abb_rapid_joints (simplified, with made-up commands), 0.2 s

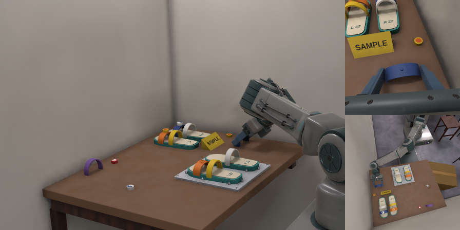R joints 30 82 -63 58 117 68 85, 611 -563 20, 71 -8 -69, -10 -99 1, 71. Torso joints 486. Base. Camera -275 1163 665, 54 -79 -27, -83 -55 -5
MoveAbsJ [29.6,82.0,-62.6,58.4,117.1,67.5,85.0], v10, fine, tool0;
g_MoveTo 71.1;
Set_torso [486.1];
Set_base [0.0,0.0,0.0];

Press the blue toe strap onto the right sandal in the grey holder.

MoveAbsJ [28.1,81.1,-62.3,62.2,117.3,68.1,83.0], v80, fine, tool0;
g_MoveTo 61.2;
